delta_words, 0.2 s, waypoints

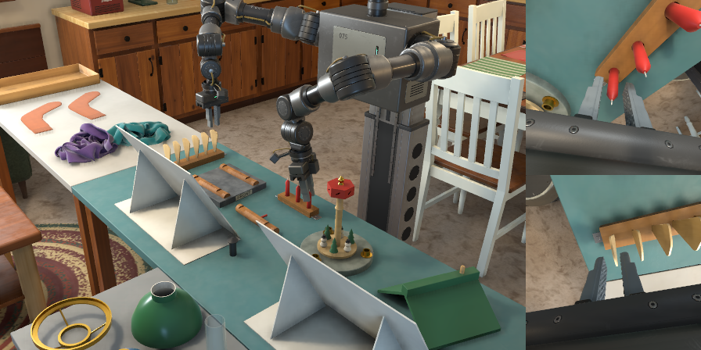R -186 773 1904, 0 100 0, -77 0 -64, 20. L 134 848 1497, 19 98 -9, 43 0 90, 28. Base. Camera 912, 0 46 89, 100 1 0

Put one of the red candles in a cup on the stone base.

R right 0 L right 3 down 10 near 1 tipaway 0 B500500501
